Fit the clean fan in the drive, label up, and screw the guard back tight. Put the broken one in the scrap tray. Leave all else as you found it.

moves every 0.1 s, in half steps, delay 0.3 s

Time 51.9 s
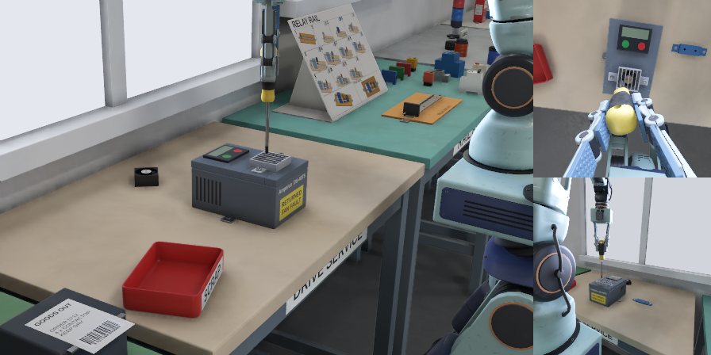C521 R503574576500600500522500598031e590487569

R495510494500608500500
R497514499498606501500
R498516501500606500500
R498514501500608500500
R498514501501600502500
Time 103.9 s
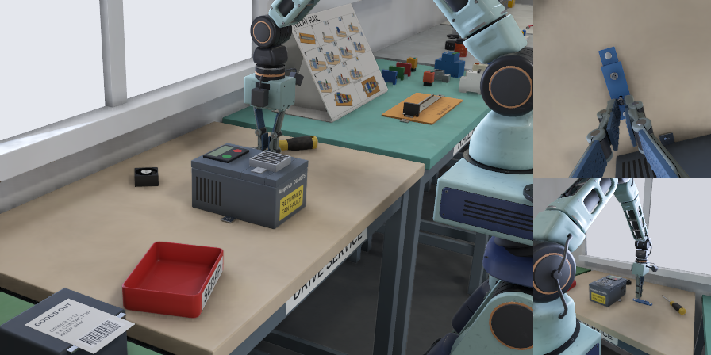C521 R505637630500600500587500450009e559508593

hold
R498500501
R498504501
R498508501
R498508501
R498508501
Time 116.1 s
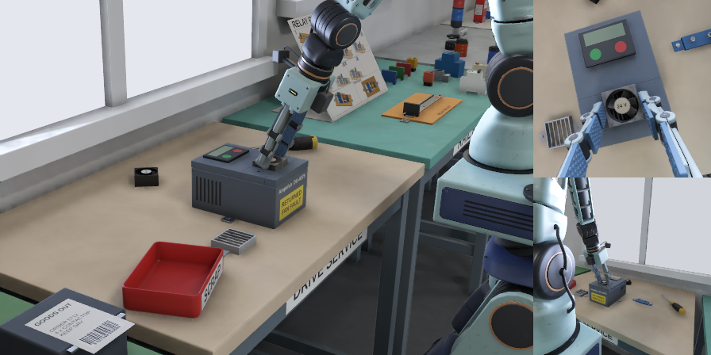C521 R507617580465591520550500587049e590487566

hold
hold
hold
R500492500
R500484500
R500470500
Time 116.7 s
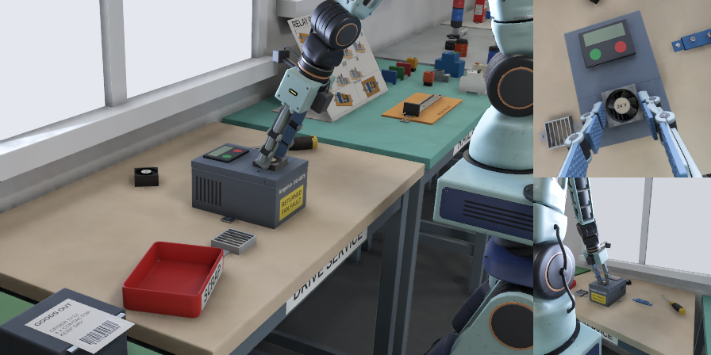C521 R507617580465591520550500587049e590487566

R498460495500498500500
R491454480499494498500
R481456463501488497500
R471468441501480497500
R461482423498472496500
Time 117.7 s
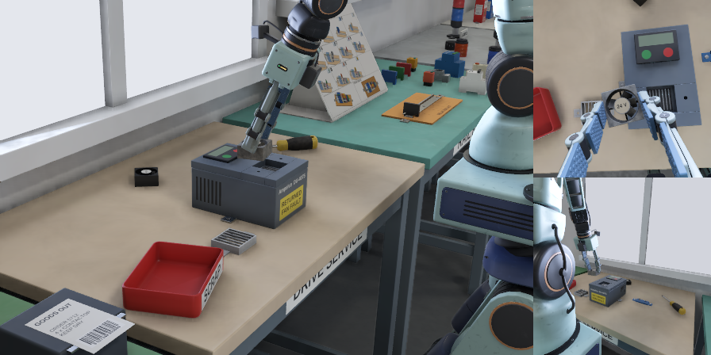C521 R498603562464593513531499595049e593486564

R454528407497468503500
R454530407497468503500
R454528407499466503500e433534497
R454528407499468503500
R455530411497470503500
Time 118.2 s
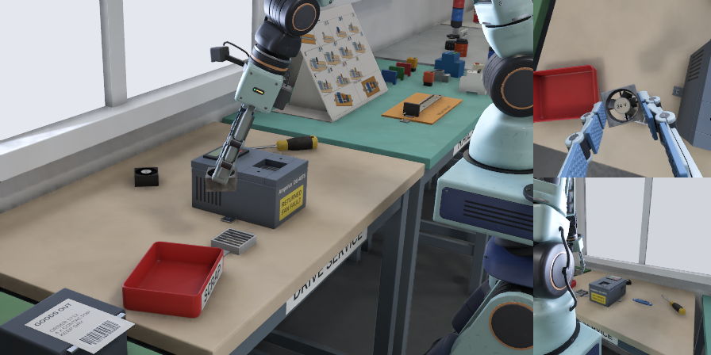C521 R485609536463593500500500600049e576491563

R460536421498472505500
R467540436498476505500
R478540457498484505500
R487536477499492503500
R494520492
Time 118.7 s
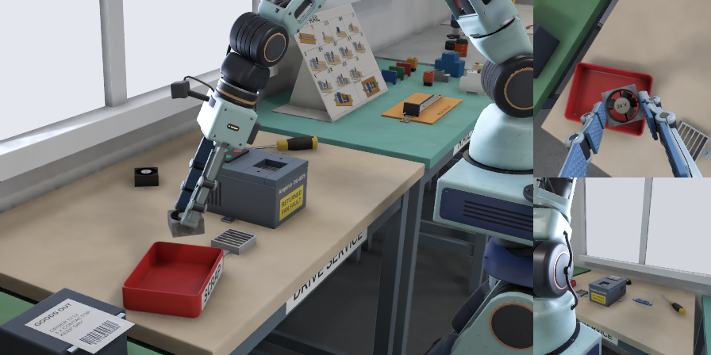C521 R473617511463592489471500596049e558502559

R499506498
hold
R501500502
hold
hold
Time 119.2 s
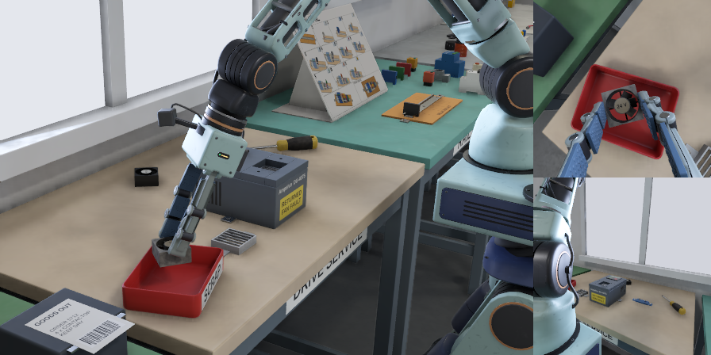C521 R469625505462591485463500593049e552507556

R500514500
R500528500
R500538500
R500538500
R501536502
R500530500
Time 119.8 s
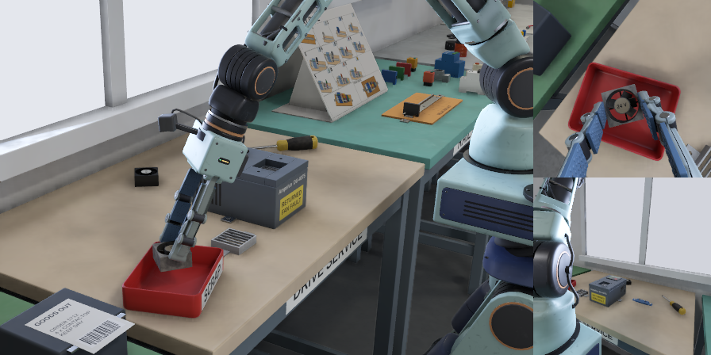C521 R469628505462592485464500593049e551508556

R500520500
R500512500
R500506500
hold
hold
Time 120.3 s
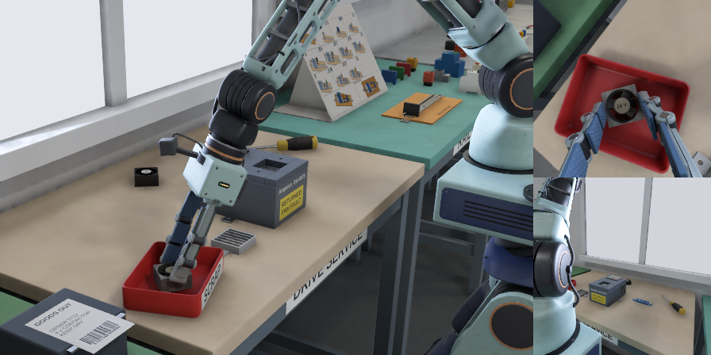C521 R469637505462591485463500593049e548511552

R500500500500500500517
hold
hold
hold
hold
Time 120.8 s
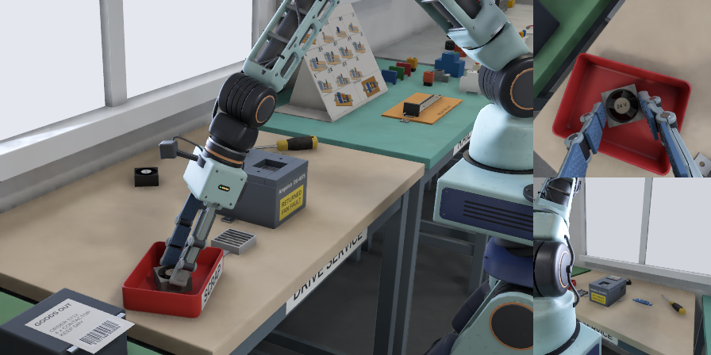C521 R469637505462591485464500593054e547512552

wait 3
R500482500
R499464503
R498454516
R494454531500502500514
R488464556
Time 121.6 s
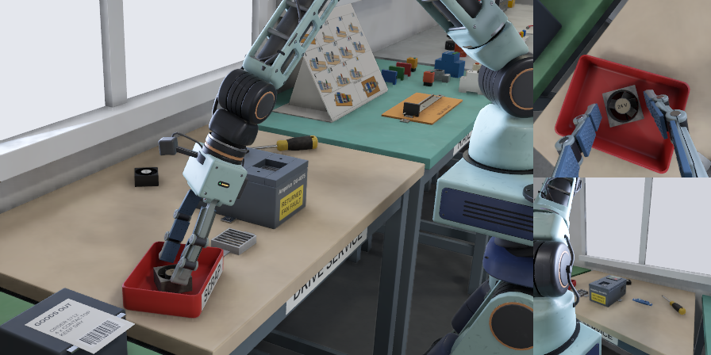C521 R469635505462591485463500593066e548511552

R484474577499504498500
R482488596499506498500
R481496603500506500500
R480500606500506500500
R478500607500506500500
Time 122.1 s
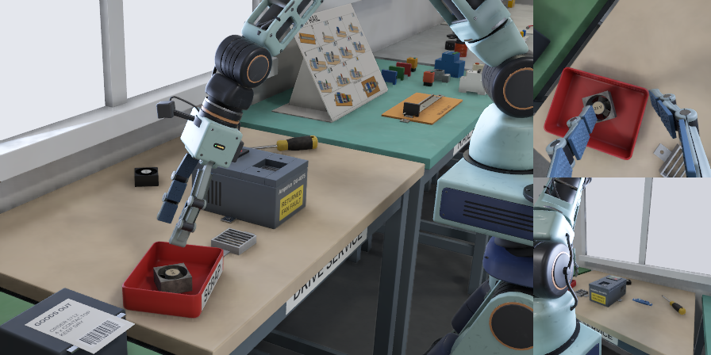C521 R467625520462592486466500594080e552506563

R479500608500506500500
R480500606500506500500e504514568
R481500608500506500500
R479500608500506500500
R480500606500506500500
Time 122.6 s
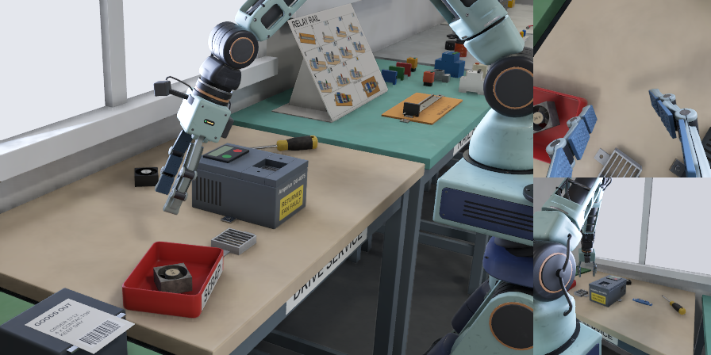C521 R461625549461591488471500596080e554507579

R479500604500506500500
R479500608500506500500
R479500608500506500500
R480500606501506502500
R480500606501506502500
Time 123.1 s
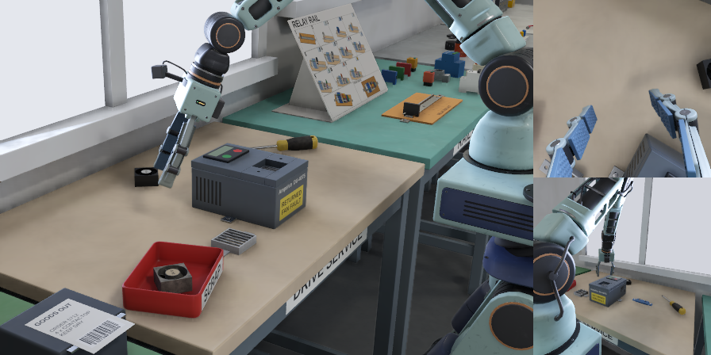C521 R455625578461592490477501597080e556512597

R478502602500506500500
R477506596500506500500
R477518576
R478528554503504501500
R478534530
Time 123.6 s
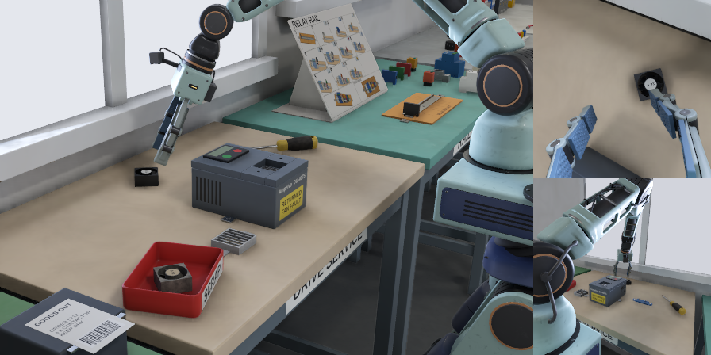C521 R449625608461592492482501598080e556521610

R481532511
R488520503
hold
hold
hold
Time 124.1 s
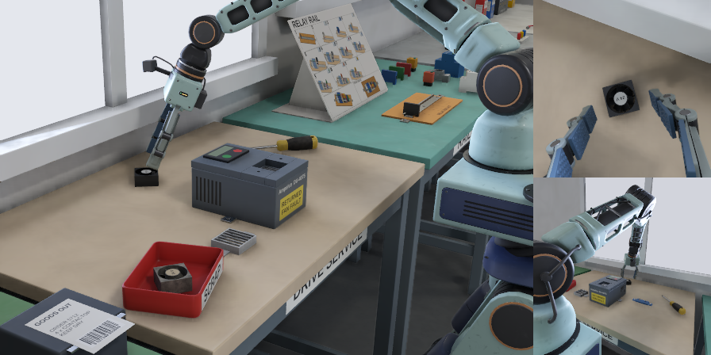C521 R444633618460592493484500599080e552531615

R499508498500500500488
R500516496
R498520495
R498522495
R496518495500498500500
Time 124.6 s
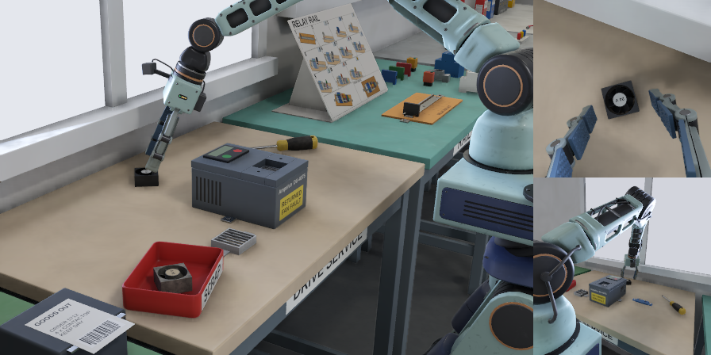C521 R444634618460591494484500599078e551532615

R495514498
hold
hold
R500500500500500500476
hold
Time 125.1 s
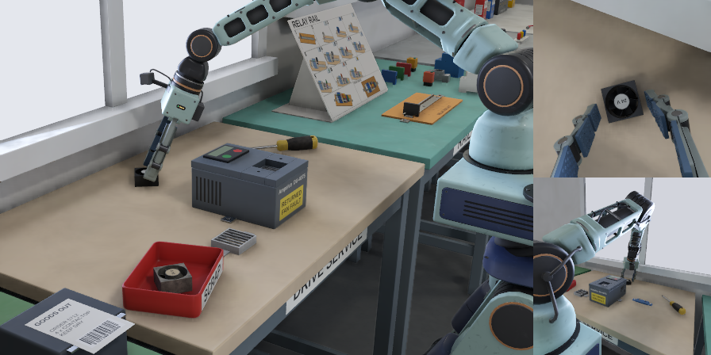C521 R443638617460592493483500599068e549535615

hold
hold
hold
R500500500500500500491
hold
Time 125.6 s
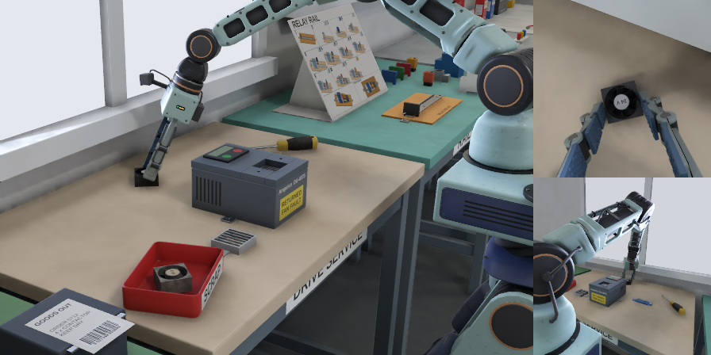C521 R443638617460592493483500599049e549535615

hold
R500480500
R502458499500502500500
R511438495500504500500e523464496
R521428488500506500500
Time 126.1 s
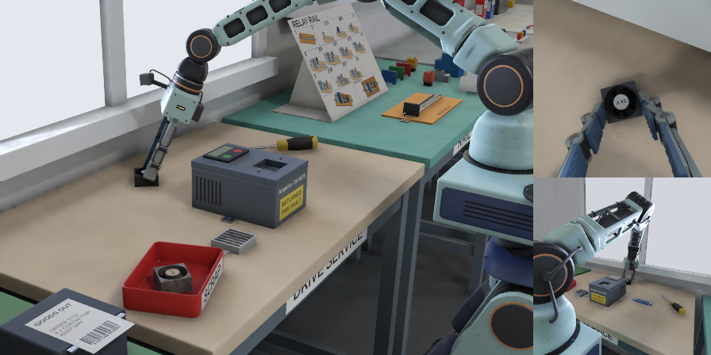C521 R443638617460592493483500599049e549535615

R535422480499510498500
R549422471499514498500
R561424464499518498500
R568428461498520496500
R573442458500522496500
